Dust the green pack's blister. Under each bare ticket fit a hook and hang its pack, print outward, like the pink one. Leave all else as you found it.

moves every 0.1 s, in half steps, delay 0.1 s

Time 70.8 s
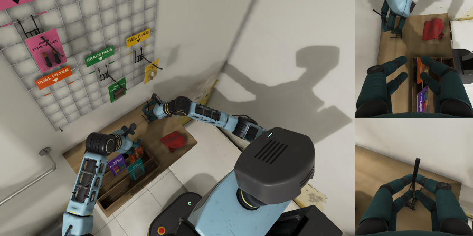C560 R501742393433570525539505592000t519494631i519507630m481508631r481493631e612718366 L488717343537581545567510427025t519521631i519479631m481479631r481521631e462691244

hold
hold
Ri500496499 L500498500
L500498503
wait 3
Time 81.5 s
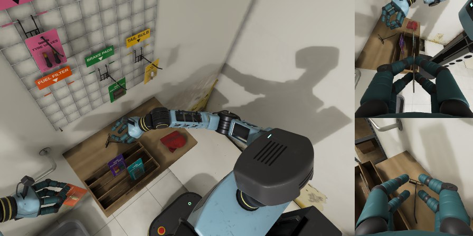C560 R472727353424564493488497599016t519484631i519516631m481516631r481484631e588711367 L443693285566561543569472433000t519506630i519494630m481494631r481505630e464676214

R492574512495496490500e488500492
R493552505498498496500
R497528500
hold
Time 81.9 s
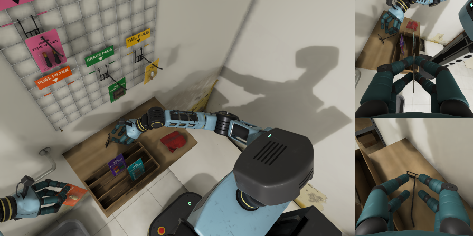C560 R471738355428569489485500599016t519484631i519516631m481516631r481484631e587711366 L443693285566561543569472433000t519506630i519494630m481494631r481505630e464676213

hold
hold
hold
R503498500
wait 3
R497514497500500497500
R491530495
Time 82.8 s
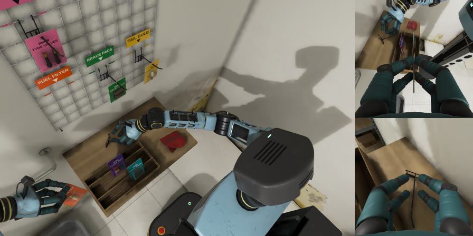C560 R471739355428569489485500599016t519484631i519516631m481516631r481484631e586711366 L443693285566561543569472433000t519506630i519494630m481494631r481505630e464676213

R490540493
R493540496
R496532499
R497524500
